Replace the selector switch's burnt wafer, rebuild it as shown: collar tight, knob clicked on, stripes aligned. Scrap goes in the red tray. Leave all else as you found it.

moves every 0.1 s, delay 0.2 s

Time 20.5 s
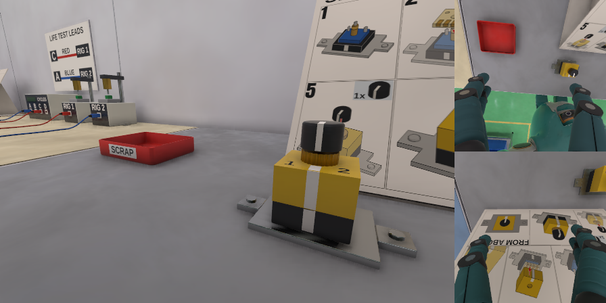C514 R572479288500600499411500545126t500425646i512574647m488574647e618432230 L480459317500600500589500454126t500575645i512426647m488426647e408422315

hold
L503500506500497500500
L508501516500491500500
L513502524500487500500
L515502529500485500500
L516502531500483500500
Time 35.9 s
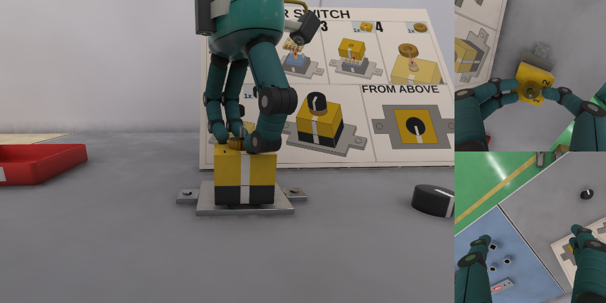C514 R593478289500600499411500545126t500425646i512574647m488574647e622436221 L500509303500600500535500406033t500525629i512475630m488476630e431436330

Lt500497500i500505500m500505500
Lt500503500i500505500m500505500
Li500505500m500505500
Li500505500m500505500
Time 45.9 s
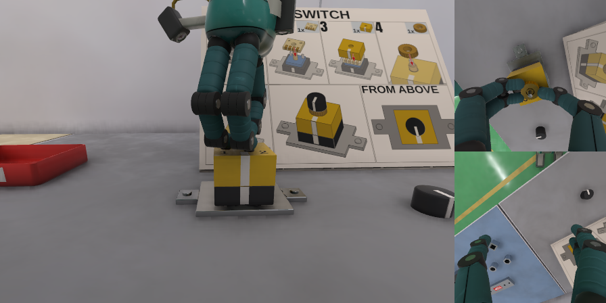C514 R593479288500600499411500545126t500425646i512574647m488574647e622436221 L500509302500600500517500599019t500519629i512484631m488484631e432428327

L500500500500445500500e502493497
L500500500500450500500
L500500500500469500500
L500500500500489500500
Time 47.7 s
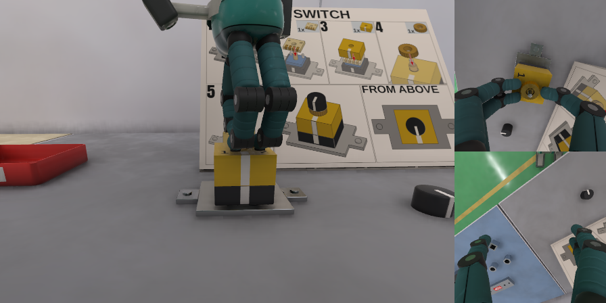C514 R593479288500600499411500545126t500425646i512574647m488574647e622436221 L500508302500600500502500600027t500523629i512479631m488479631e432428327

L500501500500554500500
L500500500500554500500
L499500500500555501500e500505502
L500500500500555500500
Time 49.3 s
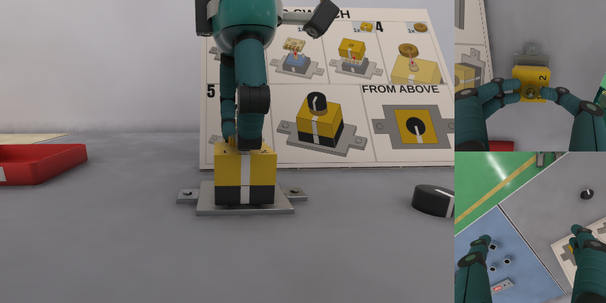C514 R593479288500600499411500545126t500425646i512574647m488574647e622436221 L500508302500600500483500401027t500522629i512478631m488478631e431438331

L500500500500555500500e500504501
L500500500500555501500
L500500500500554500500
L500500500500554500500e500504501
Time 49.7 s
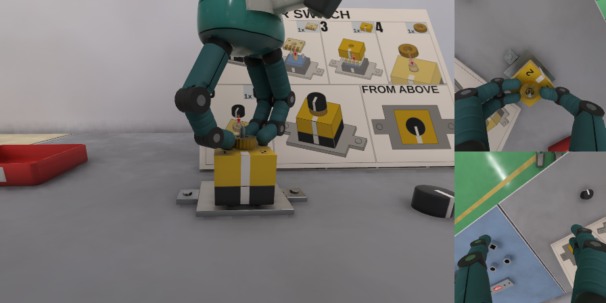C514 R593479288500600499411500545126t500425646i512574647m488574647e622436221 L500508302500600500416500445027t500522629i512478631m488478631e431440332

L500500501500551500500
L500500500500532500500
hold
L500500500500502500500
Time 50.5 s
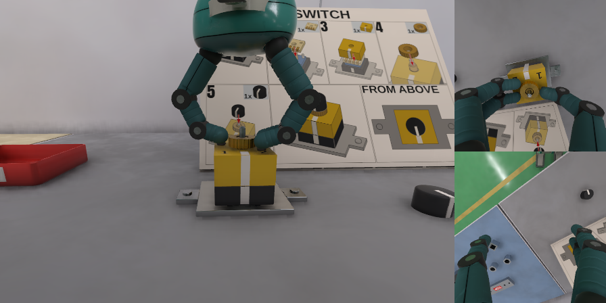C514 R593479288500600499411500545126t500425646i512574647m488574647e622436221 L500508302500600500402500522027t500522629i512478631m488478631e431443332

L500500500500499500500i500505500m500505500
Lt500502500i500505500m500505500
L500500500500499500500t500500498i500502499m500502499
L500501500500495500500t500495496i500504497m500504497
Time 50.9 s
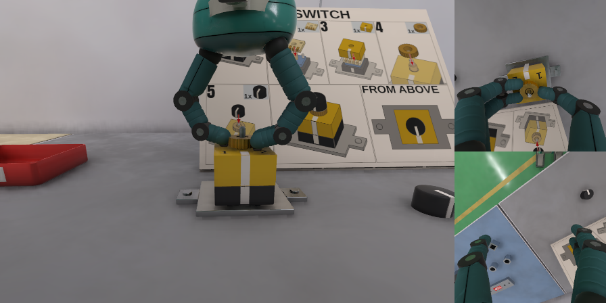C514 R593479288500600499411500545126t500425646i512574647m488574647e622436221 L500508302500600500402500521020t500519630i512482631m488482631e431443332

L500501500500476500500t500490495i500506496m500506496e501496499
L500500500500456500500i500507496m500507496
L500499500500447500500t500491496i500507497m500508497
L500499500500445500500i500508497e499493498
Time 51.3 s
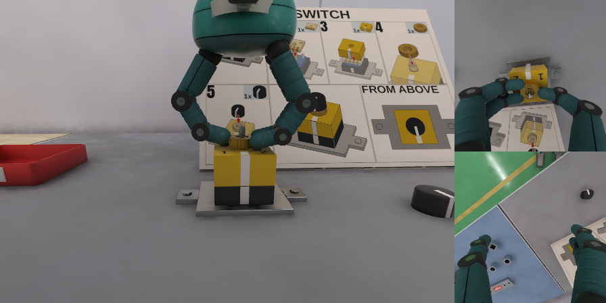C514 R593479288500600499411500545126t500425646i512574647m488574647e622436221 L500509302500600500400500496018t500519629i512484630m488484630e431442332

L500499500500445500500
L500499500500445500500
L500499501500445500500e500493498
L500499501500446500500
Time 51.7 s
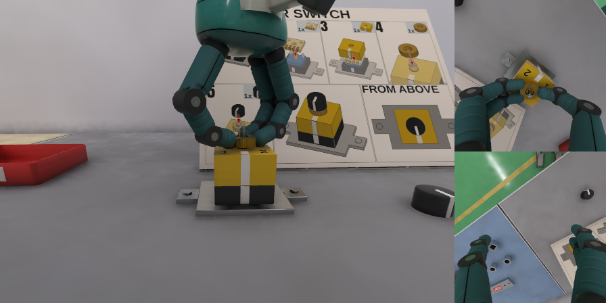C514 R593479288500600499411500545126t500425646i512574647m488574647e622436221 L500508302500600500434500424017t500519629i512484631m488484631e431439331

L500499501500445500500
L500499501500445500500e500495498
L500500501501445500500
L500500501501445500500e500491497
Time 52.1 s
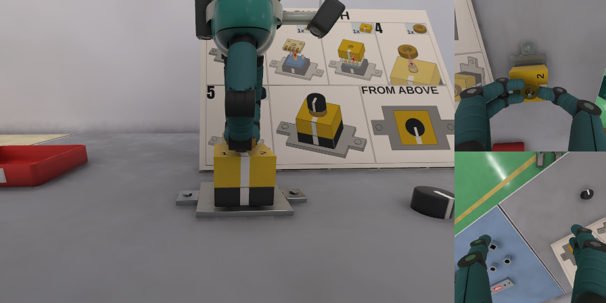C514 R593479288500600499411500545126t500425646i512574647m488574647e622436221 L500509302500600499511499401017t500519629i512484631m488484631e432437331

L500499501500445500500
L499499501500445500500
L499500501500445500500
L499500501500446500500e500493497
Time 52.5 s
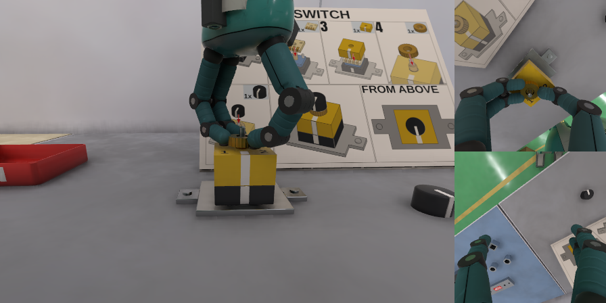C514 R593479288500600499411500545126t500425646i512574647m488574647e622436221 L500508302500600500580500440017t500519629i512485631m488485631e432434330

L499499501500445500500
L499499501500445500500
L499500500500445500500e501493497
L499499500500446500500
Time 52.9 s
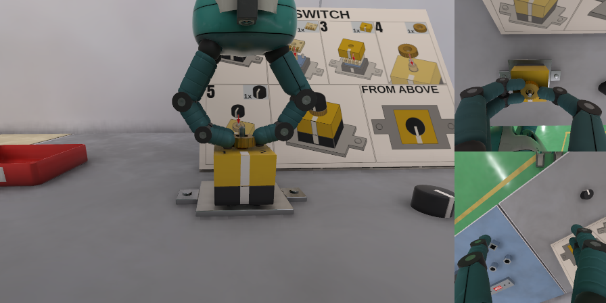C514 R593479288500600499411500545126t500425646i512574647m488574647e622436221 L500508302500600500598500518017t500519629i512485631m488485631e432432329

L499499500500445500500
L499499500500445500500e501494497
L499500500500445501500
L499500500500445500500e501491496
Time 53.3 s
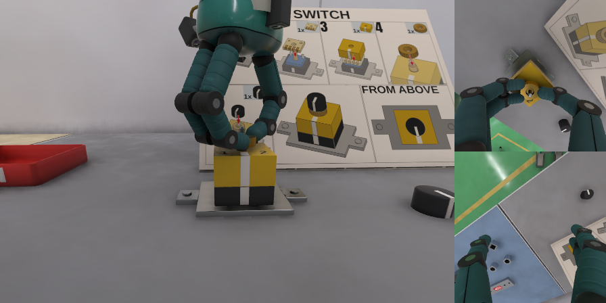C514 R593479288500600499411500545126t500425646i512574647m488574647e622436221 L500508302501600500554500584017t500519629i512485631m488484631e432429328

L499499500500445500500
L499499500500445500500
L500500500500446500500
L500500500500450500500e500492497
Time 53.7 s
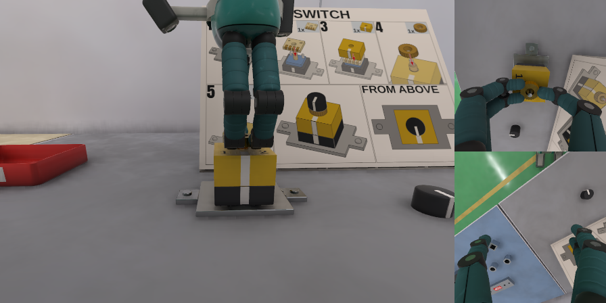C514 R593479288500600499411500545126t500425646i512574647m488574647e622436221 L500508303500600500475500597017t500519629i512485631m488484631e433426327

L500499500500468500500
L500499499500488500500
hold
hold
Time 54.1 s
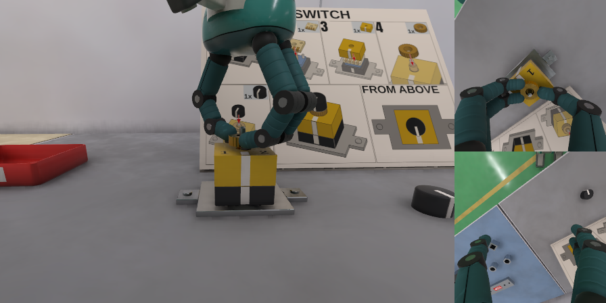C514 R593479288500600499411500545126t500425646i512574647m488574647e622436221 L500508303500600500426499567017t500519629i512485631m488484631e433424326

Lt500493497i500506497m500506497
L500500500500501500500t500498499i500502499m500502499
Lt500501500i500499500m500499500
L500500500500505500500t500502500i500498500m500498500
L500500500500524500500t500503500i500497500m500497500
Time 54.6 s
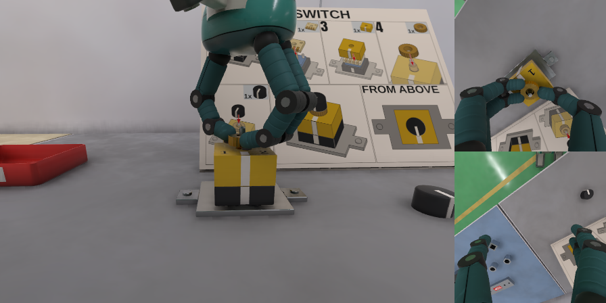C514 R593479288500600499411500545126t500425646i512574647m488574647e622436221 L500508303500600500426500567019t500520629i512484631m488484631e433424326

L500500500500543500500t500503500i500496500m500496500
L500500500500552500500t500503500e498506503
L499500500500555500500t500501500i500497500m500497500
L500500500500555500500t500499500e499505502
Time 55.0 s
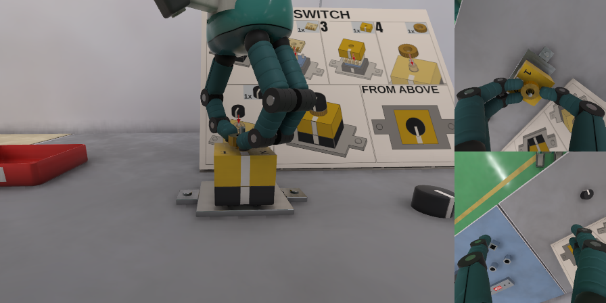C514 R593479288500600499411500545126t500425646i512574647m488574647e622436221 L500508302500600500462500592025t500523629i512480631m488480631e433427327

L500500500500555500500t500499500
L500500500500555500500
L500500500500554500500e500505502
L500500500500555500500
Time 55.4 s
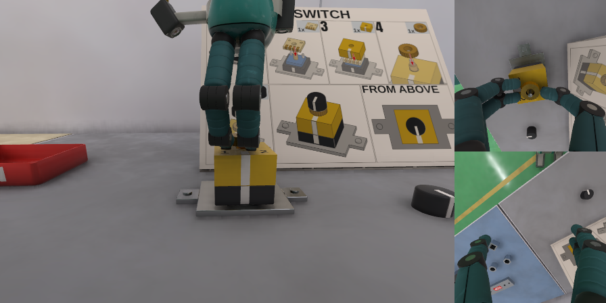C514 R593479288500600499411500545126t500425646i512574647m488574647e622436221 L500508302500600500542500591028t500523629i512478631m488478631e432430328

L500500500500555500500
L500501500500555500500e500505502
L500500500500555500500
L500500500500555500500
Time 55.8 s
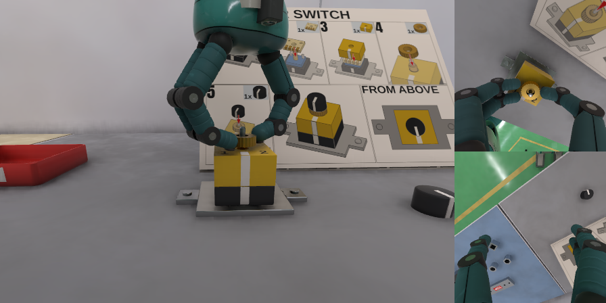C514 R593479288500600499411500545126t500425646i512574647m488574647e622436221 L500508302500600500595500531028t500523629i512478631m488478631e432432329

L500500500500555500500e500506502
L500500500500554500500
L500500500500555500500e501504501
L500500500500555500500
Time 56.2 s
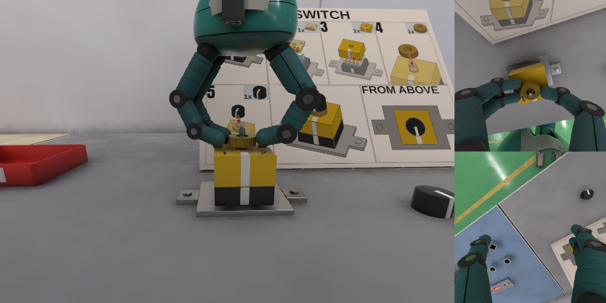C514 R593479288500600499411500545126t500425646i512574647m488574647e622436221 L500508302500600500582500443028t500523629i512478631m488478631e432435330

L500500500500555500500
L500500500500555500500e500503501
L500500500500555500500
L500500500500554500500
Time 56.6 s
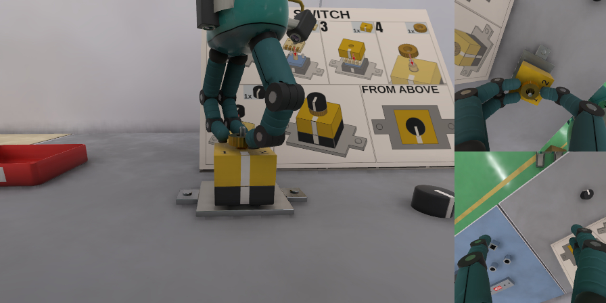C514 R593479288500600499411500545126t500425646i512574647m488574647e622436221 L500508302500600500524500403028t500523629i512478631m488478631e432437331

L499500500500554500500e498507502
L500500500500555500500
L500500500500555500500e500504501
L500500500500554500500
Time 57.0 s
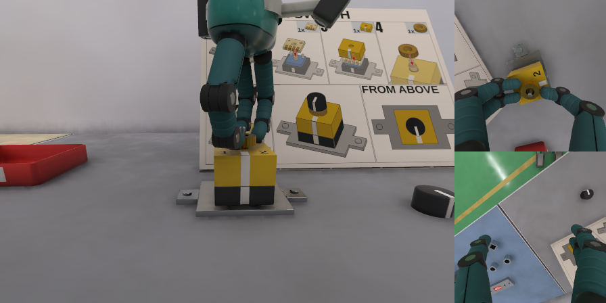C514 R593479288500600499411500545126t500425646i512574647m488574647e622436221 L500508302500600500445500416028t500523629i512478631m488478631e431440331

L500500500500555500500e500504501
L500501500500555501500
L500500501500551501500
L500500501500532500500e500501500
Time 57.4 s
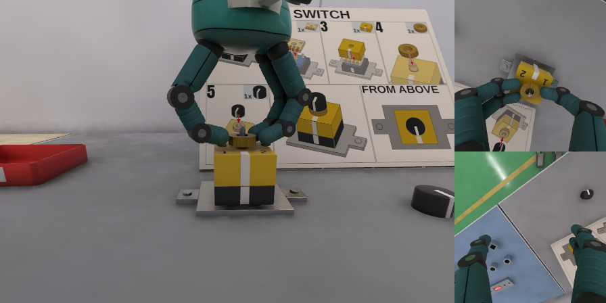C514 R593479288500600499411500545126t500425646i512574647m488574647e622436221 L500508302500600500401500483028t500523629i512478631m488478631e431442332

L500500500
L500500499500502500500
hold
L500500500
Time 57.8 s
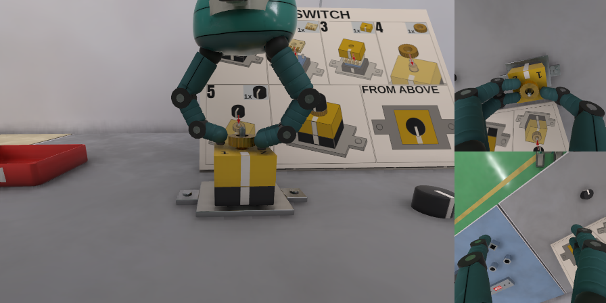C514 R593479288500600499411500545126t500425646i512574647m488574647e622436221 L500508303500600500402500522028t500523629i512478631m488478631e431442332

Lt500496500i500505499m500505499
L500500500500499500500t500495500
Li500505500m500505500
L500500500500499500500t500502500i500505500m500505500
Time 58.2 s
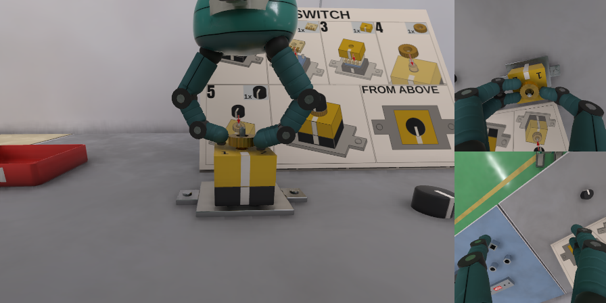C514 R593479288500600499411500545126t500425646i512574647m488574647e622436221 L500508302500600500402500522022t500520629i512481630m488481630e431442332

Lt500501500i500501500m500501500
L500500500500499500500t500497498i500502498m500502498
L500500501500495500500t500492496i500504497m500505497
L500500501500476500500t500490495i500506496m500507496
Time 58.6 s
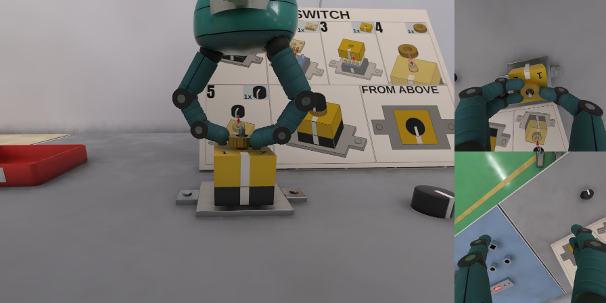C514 R593479288500600499411500545126t500425646i512574647m488574647e622436221 L500508302500600500402500520020t500521629i512483631m488483631e431442332

L500500500500456500500t500492496i500507497
L500500500500447500500t500491496i500508496m500508496e500493498
L500500500500446500500
L500499501500446500500m500508497
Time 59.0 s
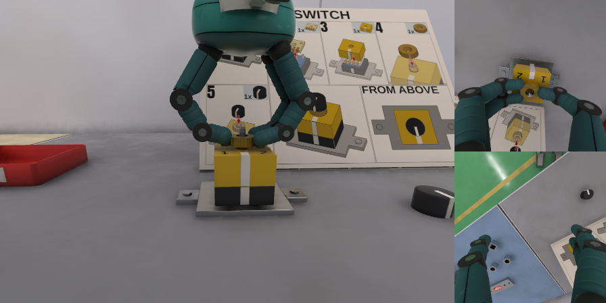C514 R593479288500600499411500545126t500425646i512574647m488574647e622436221 L500508302500600500406500466019t500519629i512483630m488483630e431441332

L500499501500445500500e499494498
L500500501500445500500
L500500501500445500500
L499500501500445500500e501493497
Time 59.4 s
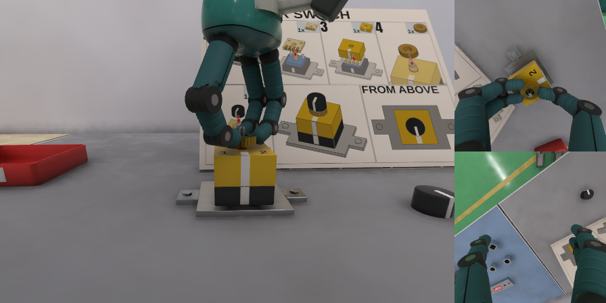C514 R593479288500600499411500545126t500425646i512574647m488574647e622436221 L500508302500600500460500408019t500519629i512483630m488483630e431438331

L499500501500445500500
L499500501500445500500
L499500501500445500500e500495498
L499500501500445500500
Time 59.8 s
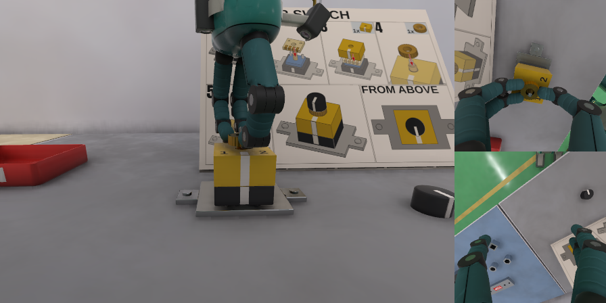C514 R593479288500600499411500545126t500425646i512574647m488574647e622436221 L500508302500600500540500408019t500519629i512483630m488483630e431436330

L499500500500445500500e500492497
L499500500500445500500
L499500500500446500500
L499500500500446500500e500494498
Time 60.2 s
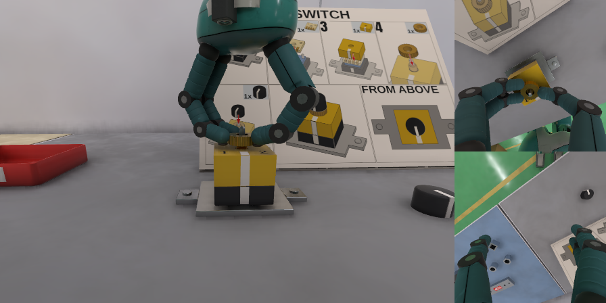C514 R593479288500600499411500545126t500425646i512574647m488574647e622436221 L500508302500600500594500467019t500519629i512484630m488483630e432433329

L499500500500445500500
L499500500500445500500
L499500500500445500500e499493497
L499500500500445500500
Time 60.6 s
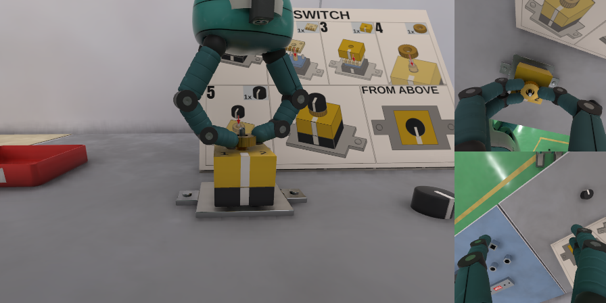C514 R593479288500600499411500545126t500425646i512574647m488574647e622436221 L500508302500600500589500547019t500519629i512484630m488483630e432432329

L499499500500445500500
L499500500500446500500e500492497
L499500500500445500500
L500500500500445500500
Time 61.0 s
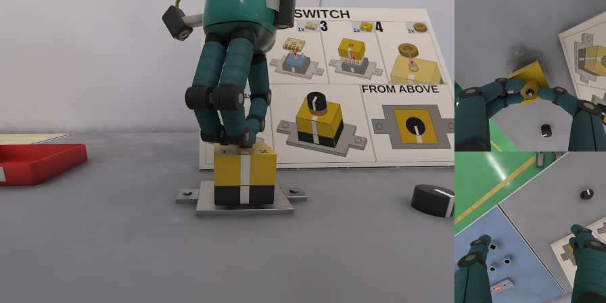C514 R593479288500600499411500545126t500425646i512574647m488574647e622436221 L500508302500600500526500596019t500519629i512483630m488483631e432428327

L500500500500445500500e501492496
L500500500501445500500
L500499500501449500500
L500500500500468500500
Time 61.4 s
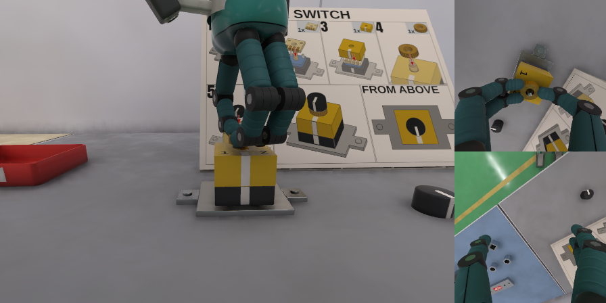C514 R593479288500600499411500545126t500425646i512574647m488574647e622436221 L500508303500600500447500585019t500519629i512483630m488483630e433425326

L500500500
hold
hold
Lt500496498i500504498m500504498
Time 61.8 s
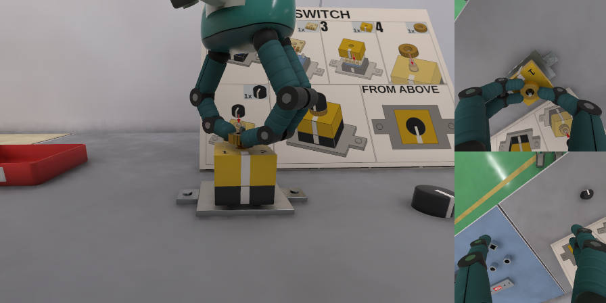C514 R593479288500600499411500545126t500425646i512574647m488574647e622436221 L500508303500600500426500567019t500519629i512483630m488483631e433425326

Lt500499500i500501500m500501500
L500500500500501500500t500502500i500498500m500498500
L500500500500505500500t500503500i500497500m500497500
L500500500500523500500t500503500i500496500m500496500
L500500500500543500500e500502501
L500500500500552500500
L500500500500554500500
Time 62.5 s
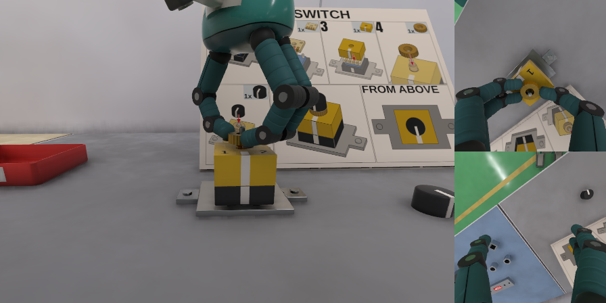C514 R593479288500600499411500545126t500425646i512574647m488574647e622436221 L500508303500600500444500583025t500522629i512480631m488480631e432425326

L500500500500554500500
L500500500501554500500e500505502
L500500500501554500500
L500500500500554500500
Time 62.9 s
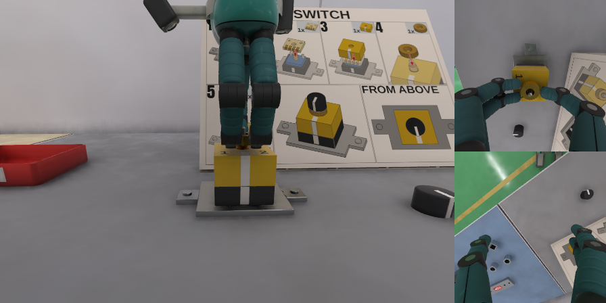C514 R593479288500600499411500545126t500425646i512574647m488574647e622436221 L500508302500600500521500598027t500523629i512479631m488479631e432429327

L500500500500554500500e500505502
L500500500500554500500
L500500500500554500500
L500500500500554500500e500506502
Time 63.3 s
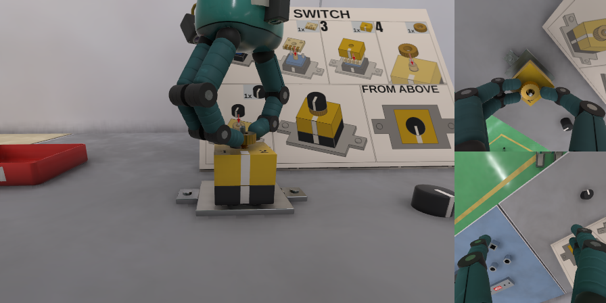C514 R593479289500600499411500545126t500425646i512574647m488574647e622436221 L500508302500600500585500552027t500523629i512479631m488479631e432431328

L500500500500554500500
L500500500500554500500e500503501
L500501500500554500500
L500500500500554500500
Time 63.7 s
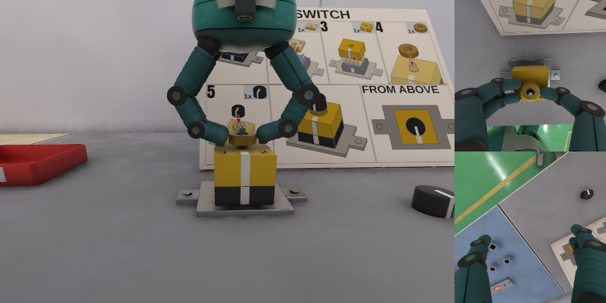C514 R593479288500600499411500545126t500425646i512574647m488574647e622436221 L500508302500600500597500474027t500523629i512479631m488479631e431434329

L500500500500554500500e500506502
L500500500500554500500
L500500500500554500500e500503501
L500500500500555500500
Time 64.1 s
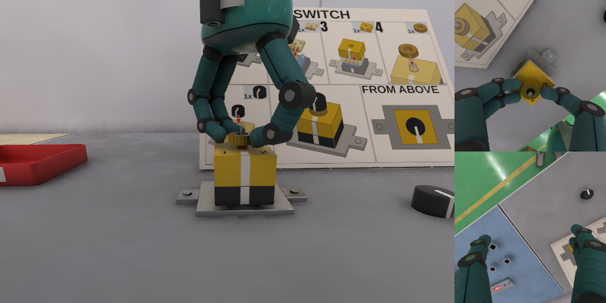C514 R593479288500600499411500545126t500425646i512574647m488574647e622436221 L500508302500600500548500412027t500523629i512479631m488479631e431436330

L500500500500554500500
L500500500500553500500e500506502
L500500500500554500500
L500500500500554500500e500504501
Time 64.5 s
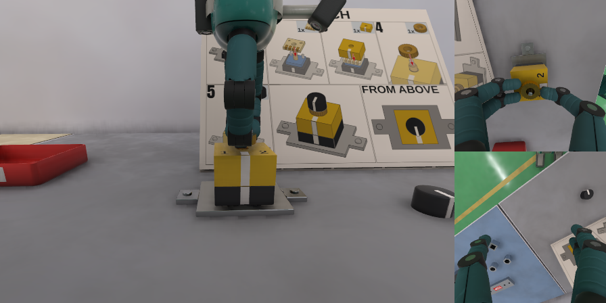C514 R593479288500600499411500545126t500425646i512574647m488574647e622436221 L500508302500600500469500405027t500523629i512479631m488479631e431439331

L499501500500554500500
L500500500500554500500
L500500500500554500500e501504501
L500500500500550501500
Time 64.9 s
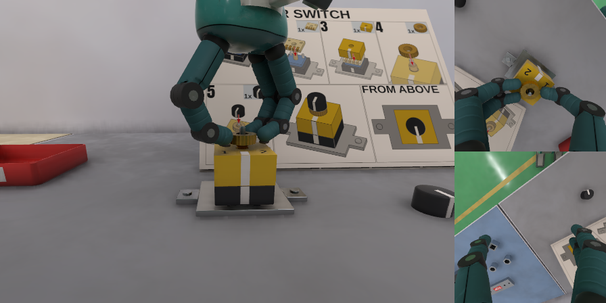C514 R593479288500600499411500545126t500425646i512574647m488574647e622436221 L500508302500600500410500457027t500523629i512479631m488479631e431441332

L500500500500532500500
hold
hold
hold
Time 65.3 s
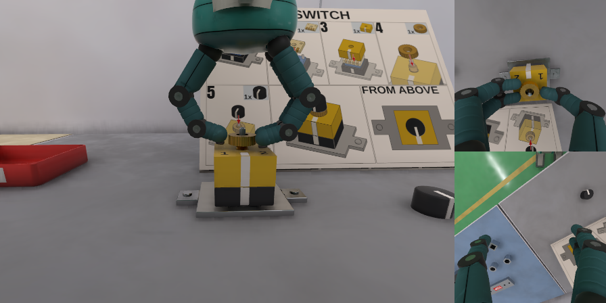C514 R593479288500600499411500545126t500425646i512574647m488574647e622436221 L500508302500600500401500514027t500523629i512479631m488479631e431443332

Lt500493500i500505500m500505500
L500500500500499500500
Li500505500m500505500
L500500500500499500500t500501500i500501500m500501500
Lt500498498i500503498m500503498
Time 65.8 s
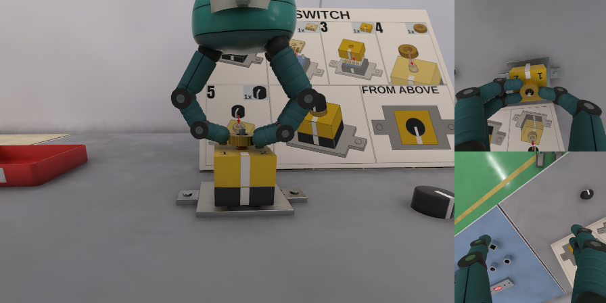C514 R593479288500600499411500545126t500425646i512574647m488574647e622436221 L500508302500600500401500513020t500519630i512482631m488482631e431443332

L501500500500495500500t500494496i500506497m500506497
L500500500500476500500t500490495i500508496m500508496
L500499500500457500500t500491495e501494498
L500499500500448500500t500490496m500508497
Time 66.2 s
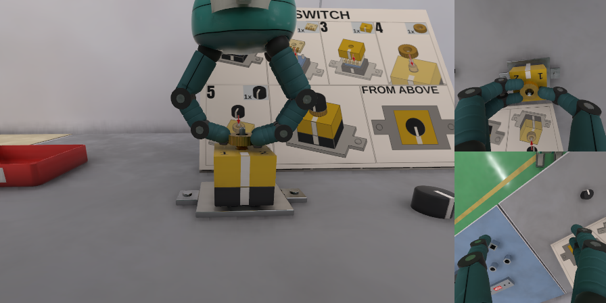C514 R593479288500600499411500545126t500425646i512574647m488574647e622436221 L500508302500600500400500505019t500519629i512484630m488483631e431442332

L500499500500446500500i500508497e500494498
L500499501500446500500t500491495
L501499501500446500500e500493498
L500499501500446500500
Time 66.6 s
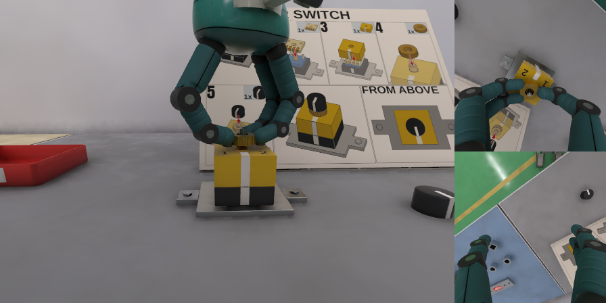C514 R593479288500600499411500545126t500425646i512574647m488574647e622436221 L500508302500600500425500434017t500518629i512484631m488484631e431440332

L500499501500446500500
L500499501500446500500e500494498
L500499501500446500500
L500500501500446500500e500492497
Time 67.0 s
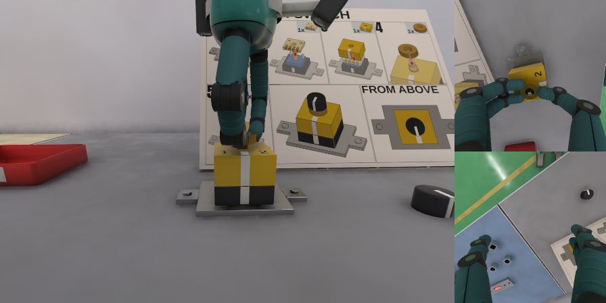C514 R593479288500600499411500545126t500425646i512574647m488574647e622435221 L500508302500600500495500400017t500519630i512484631m488484631e431437331

L500500501500446500500
L499499501500446500500
L499499501500445500500e499495498
L499500501500446500500
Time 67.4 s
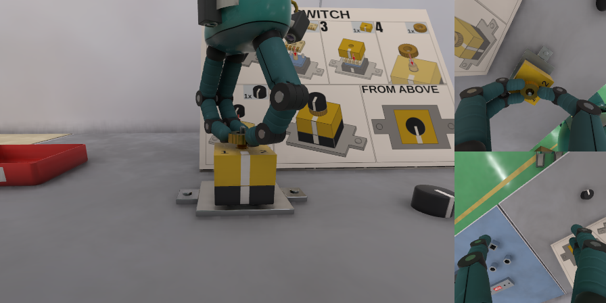C514 R593479288500600499411500545126t500425646i512574647m488574647e622436221 L500507302500600500576500435017t500519629i512484631m488484631e431435330

L499500501500446500500e501491496
L499499501500446500500
L499499500500446500500
L499500500500446500500
